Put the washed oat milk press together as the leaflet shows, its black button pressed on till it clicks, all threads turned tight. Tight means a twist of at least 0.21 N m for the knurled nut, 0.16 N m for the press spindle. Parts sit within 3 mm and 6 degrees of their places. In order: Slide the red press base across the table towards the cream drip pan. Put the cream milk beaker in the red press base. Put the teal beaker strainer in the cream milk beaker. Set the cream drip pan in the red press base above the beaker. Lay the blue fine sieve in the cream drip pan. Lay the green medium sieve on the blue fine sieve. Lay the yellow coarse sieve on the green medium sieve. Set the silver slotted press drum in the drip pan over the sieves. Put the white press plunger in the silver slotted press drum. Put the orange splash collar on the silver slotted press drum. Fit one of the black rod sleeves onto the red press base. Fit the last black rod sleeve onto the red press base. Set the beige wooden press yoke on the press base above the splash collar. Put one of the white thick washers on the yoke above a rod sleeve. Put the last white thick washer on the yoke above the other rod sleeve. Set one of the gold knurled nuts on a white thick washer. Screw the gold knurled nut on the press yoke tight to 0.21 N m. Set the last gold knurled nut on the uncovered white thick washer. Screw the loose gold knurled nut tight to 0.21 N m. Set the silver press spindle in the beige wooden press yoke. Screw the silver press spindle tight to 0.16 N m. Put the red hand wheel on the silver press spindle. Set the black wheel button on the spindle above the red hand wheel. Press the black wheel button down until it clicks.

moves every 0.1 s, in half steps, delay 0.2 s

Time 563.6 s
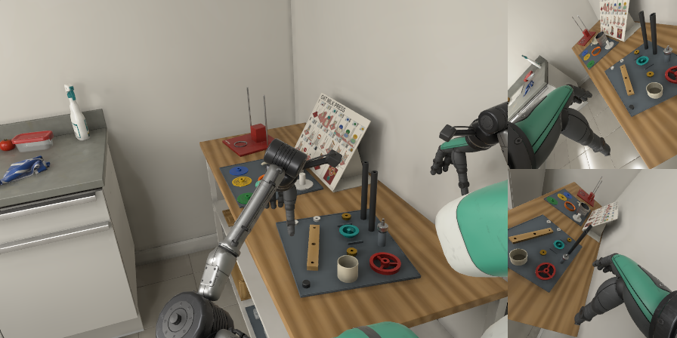C526 R613626473500600500481500598096t515488623i521606624m504606625r487607622l472604602e644646408 L512629450500600500518500402096t515512623i521394624m504394625r487393622l472396602e472624367

hold
R499492498 L501492497e509508505
R501476497e500476496 L501476497e519508509
R501460497e503460492 L501462497e529502511
R501458497e504456489 L499460498e533496509
R500474500e501468488 L500476500e532504507
Le526514508
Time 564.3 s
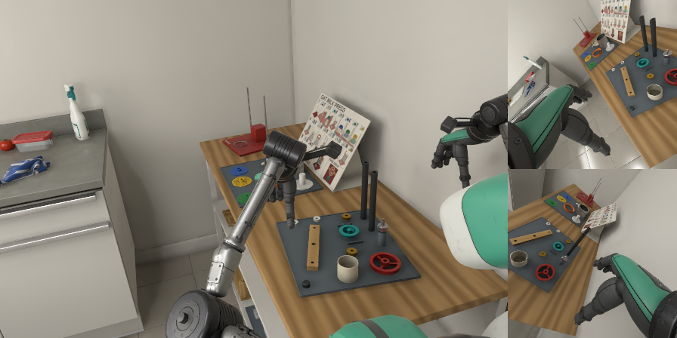C526 R613620473500600500481500598096t515488623i521606624m504606625r487607622l472604602e644642408 L512623450500600501518501402096t515512623i521394624m504394625r487393622l472396602e475625369

R499504503 L499504503
hold
hold
hold
L501498497
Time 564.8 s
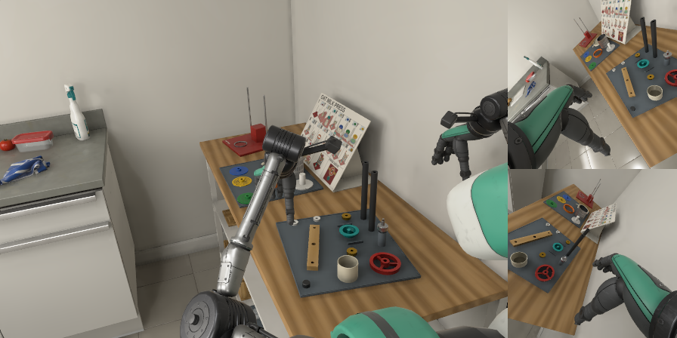C526 R613619473500600500481500598096t515488623i521606624m504606625r487607622l472604602e644638406 L512622450500600500519500402096t515512623i521394624m504394625r487393622l472396602e480627370

B500503498
B500507494
R498500501 B500513489
B500518485
B501523482
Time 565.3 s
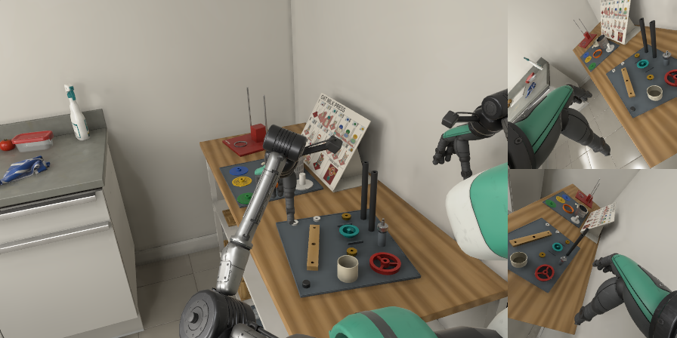C526 R614619472500600500482500598096t515488623i521606624m504606625r487607622l472604602e644637406 L512622451499600500517500402096t515512623i521394624m504394625r487393622l472396602e479627371

B501527478
B501532474
B501537469
B502541466
B502545463
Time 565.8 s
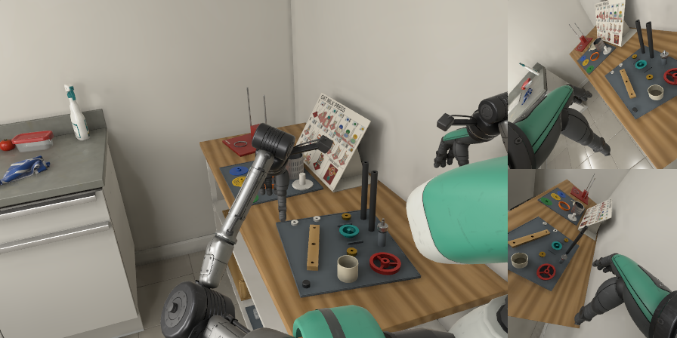C526 R612619468500600500490500599096t515488623i521606624m504606625r487607622l472604602e638638399 L509622454499600500510500400096t515512623i521394624m504394625r487393622l472396602e471627376

B502549460
B502553457
B503556454
B503559451
B503562449
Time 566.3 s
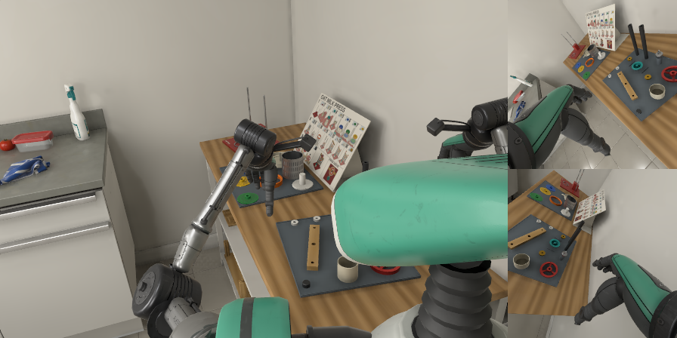C526 R608619459500600500504500600096t515488623i521606624m504606625r487607622l472604602e624638389 L504622460500600501496500400096t515512623i521394624m504394625r487393622l472396602e456627388

B503564447
B504566446
B504567444
B504569443
B504570443
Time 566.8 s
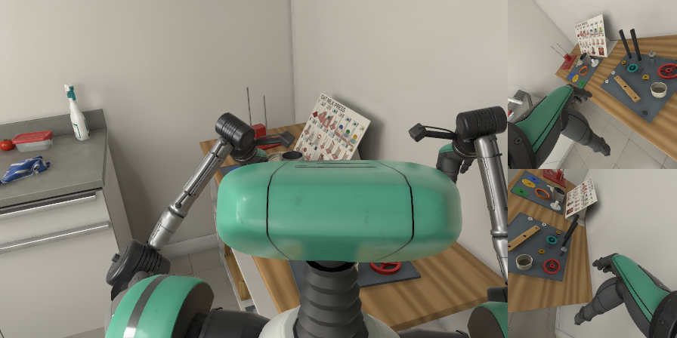C526 R600618450500600500522500597096t515488623i521606624m504606625r487607622l472604602e604638377 L499622470500600501477501403096t515512623i521394624m504394625r487393622l472396602e439627408

B504571442
B504571442
B504570442
B504570443
B504569443
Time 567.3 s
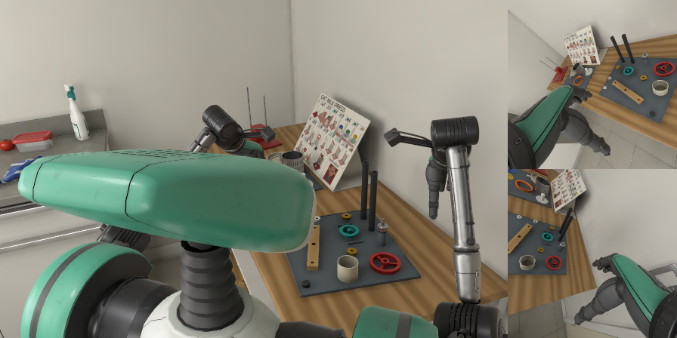C526 R591618441500600500542500591096t515488623i521606624m504606625r487607622l472604602e579638369 L495622481500600501457501410096t515512623i521394624m504394625r487393622l472396602e424627433

B504568444
B504566446
B504564448
B503561449
B503558451
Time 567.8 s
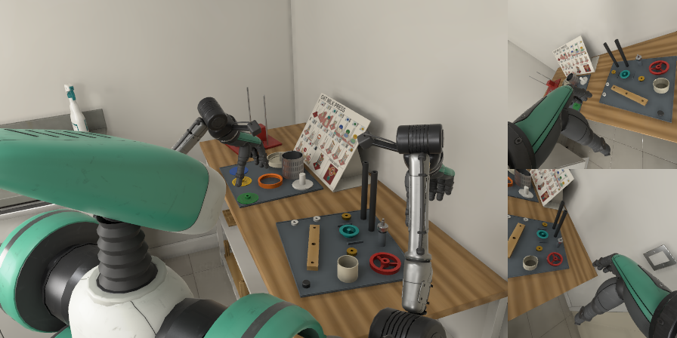C526 R579618434500600500559500580096t515488623i521606624m504606625r487607622l472604602e554638366 L494622493500600501440501420096t515512623i521394624m504394625r487393622l472396602e415627460

B502555454
B502553457
B502549460
B502545463
B502541467
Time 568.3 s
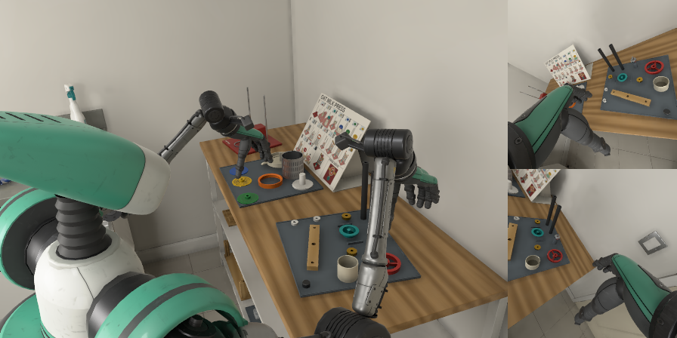C526 R570618430500600500572500569096t515488623i521606624m504606625r487607622l472604602e533638367 L495622503500600501428500431096t515512623i521394624m504394625r488393622l472396602e411627484

B501537470
B501532474
B501527478
B501522482
B500517485
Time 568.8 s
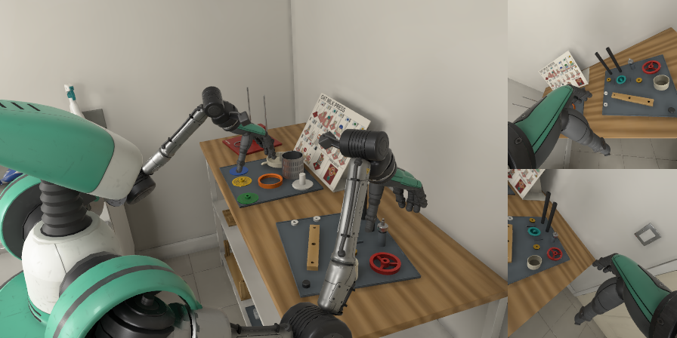C526 R563618429500600500579500561096t515488623i521606624m504606625r487607622l472604602e518638371 L497622509500600500421500439096t515512623i521394624m504394625r487393622l472396602e411627501

B500512490
B500507494
B500503498
B502505498
B505511496
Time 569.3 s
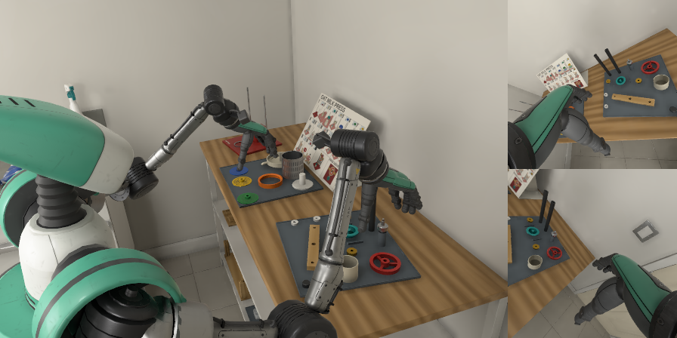C526 R560618429500600500582500558096t515488623i521606624m504606625r487607622l472604602e513638373 L498622511500600500418500443096t515512623i521394624m504394625r487393622l472396602e412627507

B508519493
B511526492
B514533490
B517539487
B520544484
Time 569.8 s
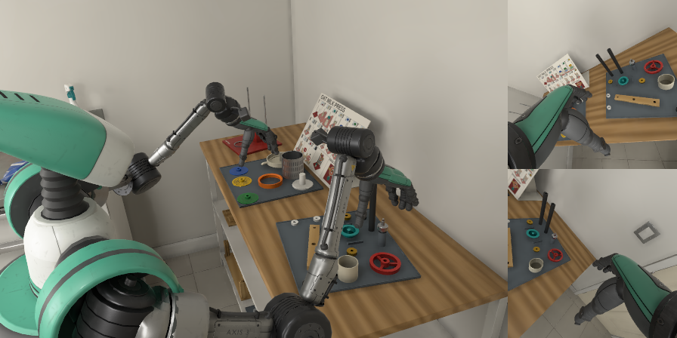C526 R559619434500600500583500556096t515488623i521606624m504606625r487607622l472604602e511638378 L498622518500600501417501444096t515512623i521394624m504394625r487393622l472396602e412627514

B522549483
B524553481
B526558480
B528562479
B530565478
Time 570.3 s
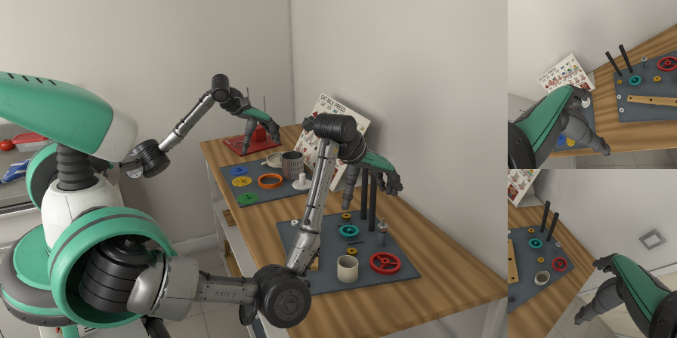C526 R557619452500600500586500551096t515488623i521606624m504606625r487607622l472604602e505638398 L501622539500600501414501449096t515512623i521394624m504394625r487393622l472396602e414627539

B531567477
B531568476
B531569476
B532569476
B531569476
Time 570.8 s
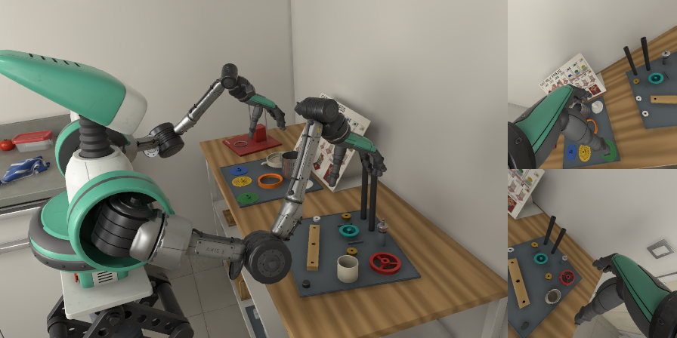C526 R555619477500600500590500544096t515488623i521606624m504606625r487607622l472604602e499638426 L506622568500600500410500456096t515512623i521394624m504394625r487393622l472396602e420627575

B530568477
B530566478
B529563478
B527559479
B525555481
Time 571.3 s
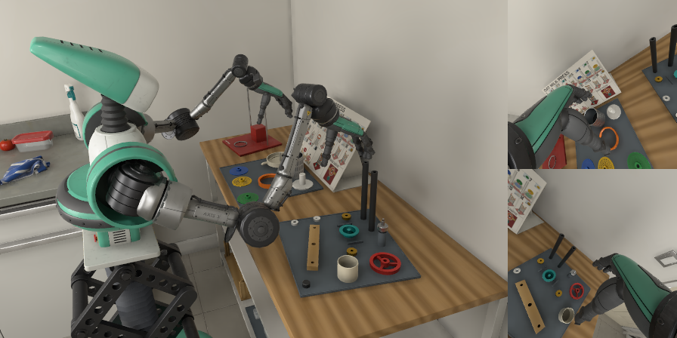C526 R555618502500600500593500536096t515488623i521606624m504606625r487607622l472604602e495638457 L514622598500600500407501464096t515512623i521394624m504394625r487393622l472396602e429627611

B523551483
B520546484
B517540486
B515534488
B512527491
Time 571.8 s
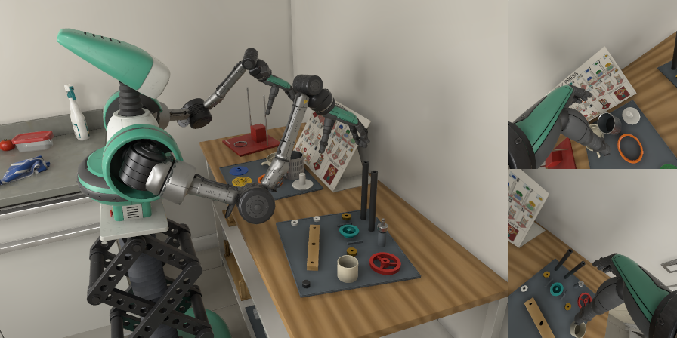C526 R556619522500600500595500530096t515488623i521606624m504606625r487607622l472604602e494638481 L522622620500600500405500470096t515512623i521394624m504394625r487393622l472396602e438627639

B509521493
B506514495
B503507497
hold
hold
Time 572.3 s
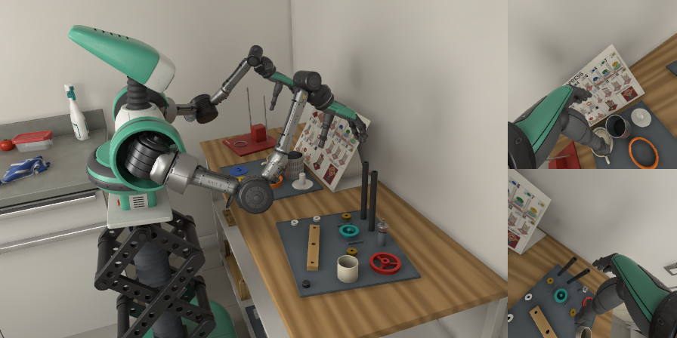C526 R557619530500600500596500528096t515488623i521606624m504606625r487607622l472604602e494637492 L526622629500600500404500473096t515512623i521394624m504394625r487393622l472396602e443627653

hold
hold
hold
hold
Lr500504501
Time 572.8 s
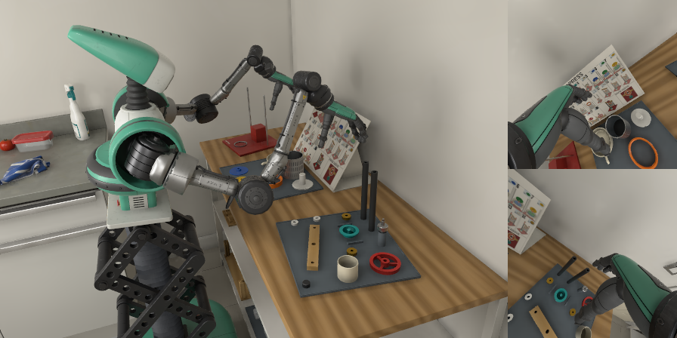C526 R557619529500600500596500528096t515488623i521606624m504606625r487607622l472604602e494638492 L526622628500600500404500473096t515512623i521394624m504394625r487393622l472396602e443627653

Li501500500m501500500r500524499l501512505
Li502500500m502500500r501558481l504543504
Lr502560455l507563481
Li502500500r503540449l506551455
Ll503523457
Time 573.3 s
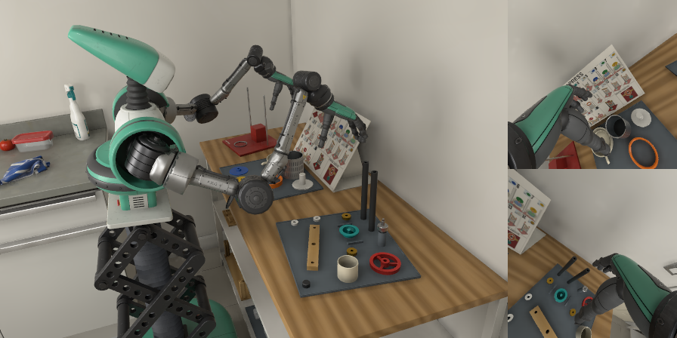C526 R557619529500600500596500528096t515488623i521606624m504606625r487607622l472604602e494638492 L526622628500600500404500473096t515512623i522395624m505394625r488436614l474423609e443627653

hold
Ll500500494
L498498505t500497501i500507501m500504500r500499496l500500496
L493498528t500491501i500508501m500509500
L487500552499498498500t500490501i500507501m500510500
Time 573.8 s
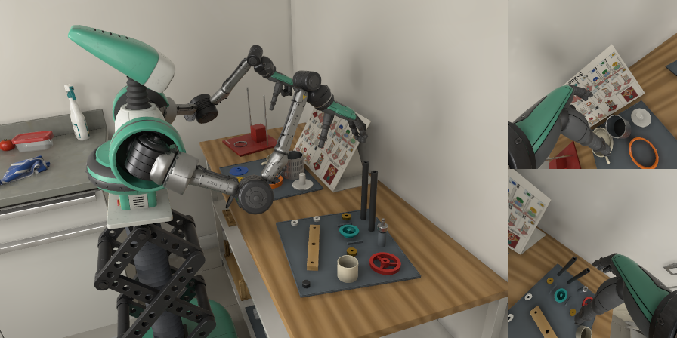C526 R557619529500600500596500528096t515488623i521606624m504606625r487607622l472604602e494638492 L526622628500600500404500473096t515512623i524395624m506394625r490461569l479461563e443627653

L480506582501496497500t500496500i500504500m500505500
L475512599503496497500t500499500i500501500
L472518607502496495500t500488501i500507500m500506500r500500499l501500498
L472518607500496496500t500497501i500501500m500501500r500501500l501500500
L474520607500494496500t499500500
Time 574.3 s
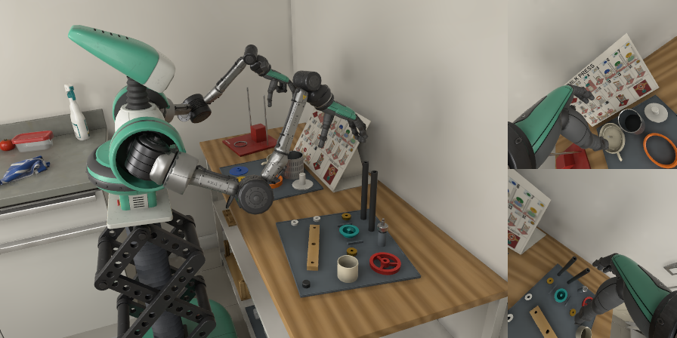C526 R557619529500600500596500528096t515488623i521606624m504606625r487607622l472604602e494638493 L522623646502600501404503471085t515504624i524404626m506403625r490460566l478461560e435628659

L474520607503494497500t500505499i500497500m500498500r500500501l500500501
L474520607503494497500
L474520607503496497500
L474520607502496495500
L475518608502496495500
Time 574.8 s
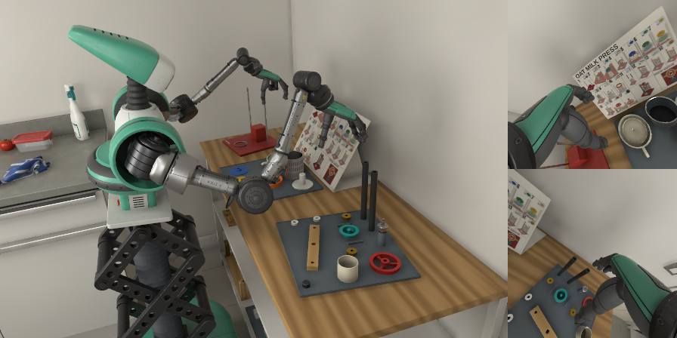C526 R557619529500600500596500528096t515488623i521606624m504606625r487607622l472604602e494638492 L515629674506600502406506466082t515502624i524405626m506405625r490460566l479461560e420629666

L475516608502494495500e468488512
L477514608
L476514606501494497500
L475516604502494495500
L471530599
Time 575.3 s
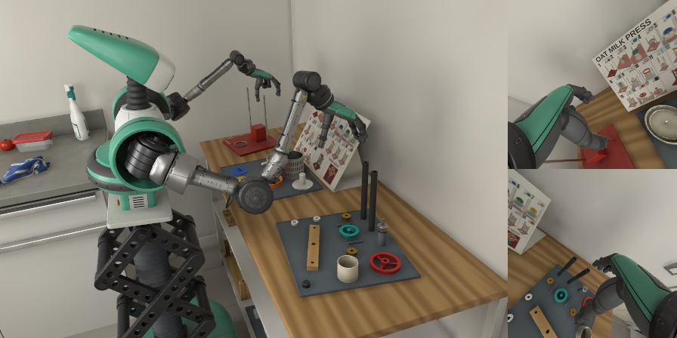C526 R557619529500600500596500528096t515488623i521606624m504606625r487607622l472604602e494638492 L509633702509600503407509463082t515502624i524405626m506405625r490460566l479461560e411627669

L469548589503496497500
L465568578503494497500
L466580569505494496500
L468588559503494497500
L472592550503494497500
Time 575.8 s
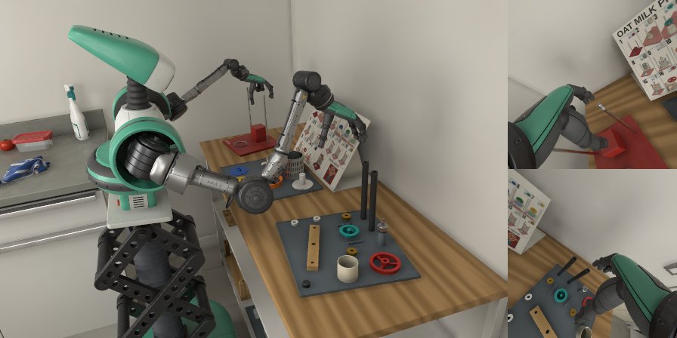C526 R557619529500600500596500528096t515488623i521606624m504606625r487607622l472604602e494638492 L501645725512599505410513459082t515502624i524405626m506405625r490460566l479461560e409627669

L480594538502496495500
L485588529503496497500
L490568518
L496544506502498499500
L498520501
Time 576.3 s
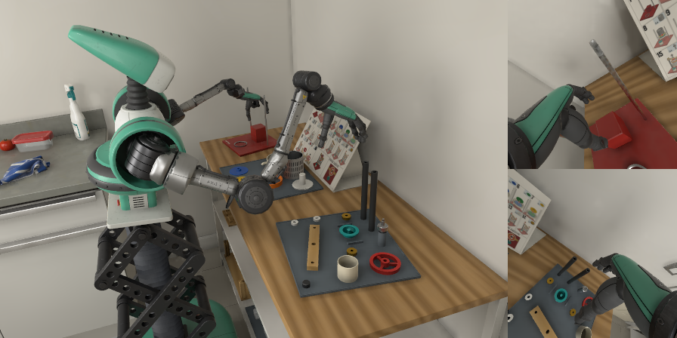C526 R557619529500600500596500528096t515488623i521606624m504606625r487607622l472604602e494638492 L496668737515599507412517456082t515502624i524405626m506405625r490460566l479461560e405633668

hold
hold
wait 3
L501498497
hold
hold
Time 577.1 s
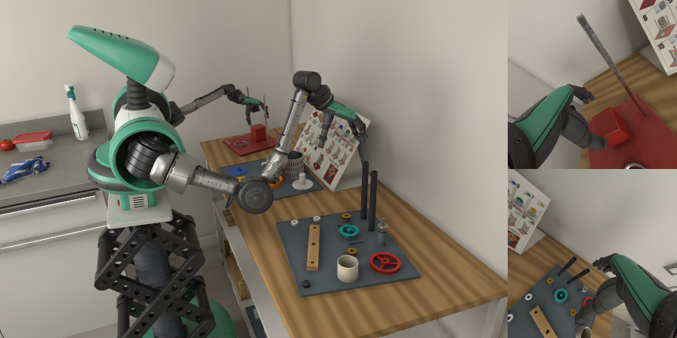C526 R557619529500600500596500528096t515488623i521606624m504606625r487607622l472604602e494638492 L496672737516598508412518456082t515502624i524405626m506405625r490460566l479461560e405635667

hold
L498514501
L497532499
L497548497498502501500
L499550498
L500544500
